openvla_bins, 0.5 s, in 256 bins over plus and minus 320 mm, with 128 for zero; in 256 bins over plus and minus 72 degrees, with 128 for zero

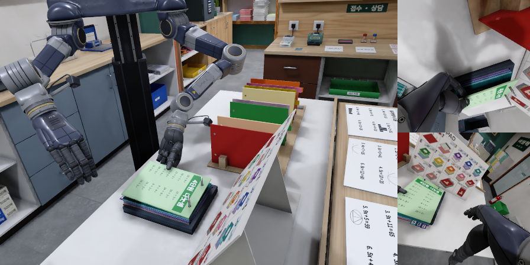R -289 79 669, 6 87 49, 77 27 -58, 96, tips 15 -12 123, 21 106 124, 4 106 125, -13 107 122, -28 104 102. L -91 109 849, -17 53 -83, 11 -83 -55, 0, tips 15 -40 124, 18 -54 125, 7 -45 63, -10 -43 56, -22 -42 51. Base. Camera 562, -6 -87 -48

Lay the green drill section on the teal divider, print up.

128 128 128 128 128 128 255 128 128 128 128 128 128 128 128 128 128 128 128 128 128 128 128 129 128 163 148 111 5 128 133 129 127 123 129 128 128 128 128 128 128 128 128 128 128 128 128
